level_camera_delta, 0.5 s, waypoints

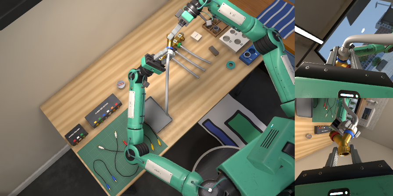R -2 970 654, -68 48 -55, -5 -78 -62, 33. L -12 988 582, 74 -64 19, 66 75 -5, 33. Camera 2332, -10 93 36, 99 11 0

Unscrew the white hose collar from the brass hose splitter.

R501498500498499501467 L501504501498500502517
